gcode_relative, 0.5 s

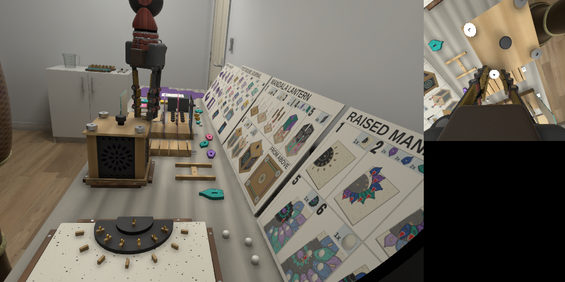R 540 192 164, -1 0 -100, -100 8 1, 31. Base. Camera 868 -489 359, -18 92 -34, 97 22 9

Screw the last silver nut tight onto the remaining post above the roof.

G91 G1 X-0.5 Y-1.4 Z-0.3 A0.0 B-0.4 C60.9 S31.3
